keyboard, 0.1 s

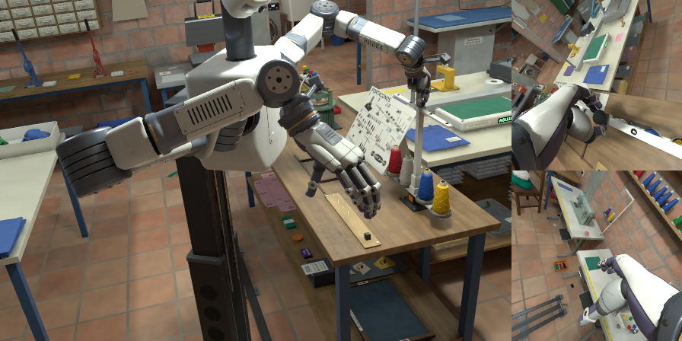R 106 416 715, 0 100 0, 83 0 -56, 96, tips 15 -12 123, 21 106 124, 4 106 125, -13 107 122, -28 104 102. L 517 565 1589, 0 100 0, -52 0 -85, 32, tips 15 -23 124, 24 -71 125, 7 -70 125, -10 -40 66, -21 -39 60. Base. Camera 976, -4 44 90, 100 10 0

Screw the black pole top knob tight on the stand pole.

-
